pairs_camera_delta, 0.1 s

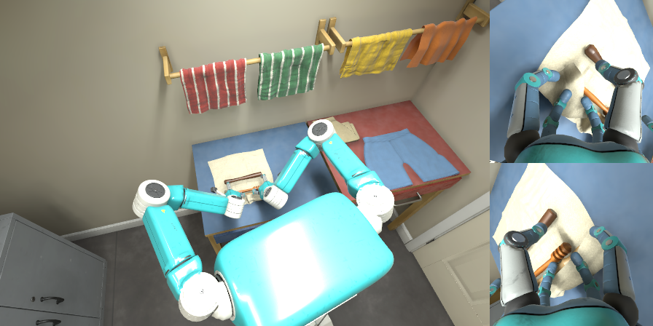R 88 113 1167, -11 -6 99, 19 98 8, 47, tips 0 -53 123, 45 0 129, 0 7 121, -44 0 128. L -61 147 1153, -11 -5 99, -22 -97 -8, 48, tips 0 53 123, 32 0 123, 0 -8 121, -31 0 123. Base. Camera 1868, -5 -56 -83

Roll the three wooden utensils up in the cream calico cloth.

R: position x=+4 y=+9 z=+1 rotation rx=-2.9 ry=+0.8 rz=-0.4 grip=+4 thumb thumb_x=+0 thumb_y=+0 thumb_z=+0 index index_x=+0 index_y=+0 index_z=+0 middle middle_x=+0 middle_y=+4 middle_z=+2 ring ring_x=+0 ring_y=+0 ring_z=+0 | L: position x=-2 y=+11 z=-1 rotation rx=-3.0 ry=+0.6 rz=-0.3 grip=+4 thumb thumb_x=+0 thumb_y=+1 thumb_z=+0 index index_x=+1 index_y=+0 index_z=+0 middle middle_x=+0 middle_y=-4 middle_z=+2 ring ring_x=-1 ring_y=+0 ring_z=+0 | base forward=+0 left=+0 turn_left=+0.0
